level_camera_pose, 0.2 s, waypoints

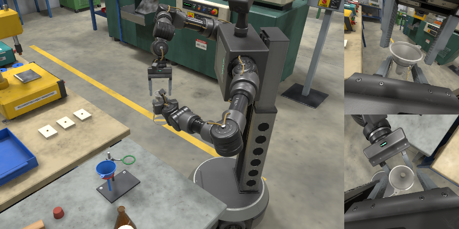R -58 742 1213, 1 93 -38, -100 0 -2, 78. L -59 789 1218, -28 26 93, 96 0 28, 51. Camera 955, 0 58 81, 100 0 0
R486686553501593462400500498078 L485697555472526593596500528051

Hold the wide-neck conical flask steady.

R486683554501593462400500498081 L485697555472526593596500528042
